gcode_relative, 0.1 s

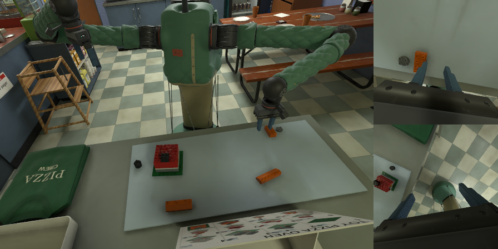R 576 -322 386, 0 0 -100, -52 -85 0, 110. L 564 446 66, 0 -1 -100, 32 -95 1, 41. Base. Camera 1290 279 715, -72 -20 -66, -20 98 -8

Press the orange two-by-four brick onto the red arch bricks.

T2 G91 G1 X-7.2 Y10.6 Z-2.6
